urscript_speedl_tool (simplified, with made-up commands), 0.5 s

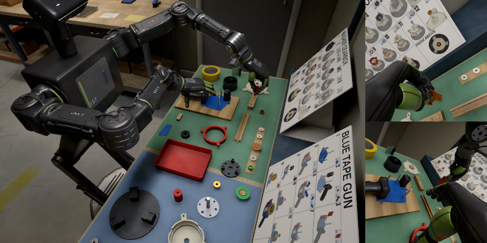R 23 642 788, 23 97 11, 87 -25 43, 96, tips 15 -12 123, 21 106 124, 4 106 125, -13 107 122, -28 104 102. L 270 637 816, 3 100 -1, -93 3 36, 0, tips 15 -41 124, 23 -54 125, 6 -53 125, -10 -43 55, -22 -42 51. Base. Camera 799, -5 70 71, 100 7 0

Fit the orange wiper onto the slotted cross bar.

right: speedl(in_tool([0.000, 0.000, 0.000, 0.00, 0.00, 0.00]), a=5)
right: rq_move(0)
right: set_thumb([0.000, 0.000, 0.000])
right: set_index([0.000, 0.000, 0.000])
right: set_middle([0.000, 0.000, 0.000])
right: set_ring([0.000, 0.000, 0.000])
right: set_little([0.000, 0.000, 0.000])
left: speedl(in_tool([-0.056, 0.073, -0.006, 0.03, -0.03, -0.99]), a=5)
left: rq_move(255)
left: set_thumb([0.000, 0.000, 0.000])
left: set_index([0.000, 0.000, 0.000])
left: set_middle([0.000, 0.000, 0.000])
left: set_ring([0.000, 0.000, 0.000])
left: set_little([0.000, 0.000, 0.000])
set_base([0.000, 0.000, 0.000])
